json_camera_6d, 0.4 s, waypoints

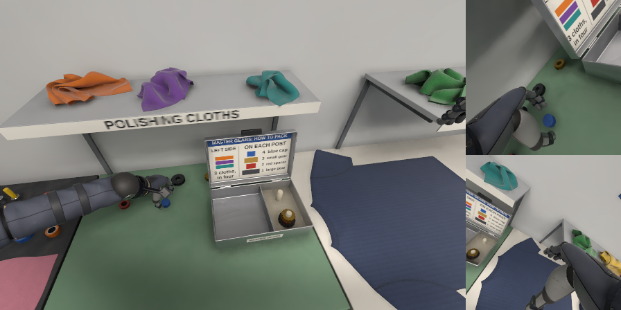R 435 -33 372, 0 73 68, 0 -68 73, 96, tips 15 -12 123, 21 106 124, 4 106 125, -13 107 122, -28 104 102. L -246 157 737, 1 74 68, -21 66 -72, 50, tips 15 -14 124, 24 -79 125, 6 -79 125, -10 -40 66, -22 -39 60. Head 0 43. Camera 678, 0 -73 -68
{"right": {"position": [0.435, -0.033, 0.372], "rotation": [-1.000, -0.001, 0.000, 0.001, -0.681, 0.732], "gripper": 0.096, "thumb": [0.015, -0.012, 0.123], "index": [0.021, 0.106, 0.124], "middle": [0.004, 0.106, 0.125], "ring": [-0.013, 0.107, 0.122], "little": [-0.028, 0.104, 0.102]}, "left": {"position": [-0.246, 0.157, 0.737], "rotation": [0.978, 0.136, -0.159, -0.209, 0.663, -0.719], "gripper": 0.050, "thumb": [0.015, -0.014, 0.124], "index": [0.024, -0.079, 0.125], "middle": [0.006, -0.079, 0.125], "ring": [-0.010, -0.040, 0.066], "little": [-0.022, -0.039, 0.060]}, "head": [0.000, 0.750]}

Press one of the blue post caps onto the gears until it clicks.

{"right": {"position": [0.435, -0.033, 0.372], "rotation": [-1.000, -0.001, 0.000, 0.001, -0.681, 0.732], "gripper": 0.096, "thumb": [0.015, -0.012, 0.123], "index": [0.021, 0.106, 0.124], "middle": [0.004, 0.106, 0.125], "ring": [-0.013, 0.107, 0.122], "little": [-0.028, 0.104, 0.102]}, "left": {"position": [-0.256, 0.159, 0.756], "rotation": [0.982, 0.129, -0.140, -0.190, 0.667, -0.721], "gripper": 0.050, "thumb": [0.015, -0.014, 0.124], "index": [0.024, -0.079, 0.125], "middle": [0.006, -0.079, 0.125], "ring": [-0.010, -0.040, 0.066], "little": [-0.021, -0.039, 0.059]}, "head": [0.000, 0.750]}
